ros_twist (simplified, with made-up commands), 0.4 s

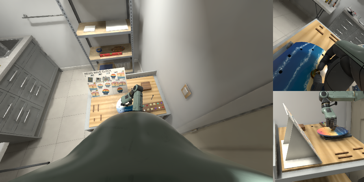R 497 83 65, 1 0 -100, -18 98 0, 5, tips 22 38 129, 24 71 131, 8 54 76, -14 52 67. Base. Camera 99 -2 968, 53 -2 -85, -4 -100 0

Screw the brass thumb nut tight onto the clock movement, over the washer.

twist: {linear: {x: 0.014, y: -0.002, z: 0.000}, angular: {x: 0.00, y: 0.00, z: 0.00}}
gripper: {position: 0.000}
thumb: {thumb_x: 0.000, thumb_y: 0.000, thumb_z: 0.000}
index: {index_x: 0.000, index_y: 0.000, index_z: 0.000}
middle: {middle_x: 0.000, middle_y: 0.000, middle_z: 0.000}
ring: {ring_x: 0.000, ring_y: 0.000, ring_z: 0.000}
cmd_vel: {linear: {x: 0.000, y: 0.000}, angular: {z: 0.000}}
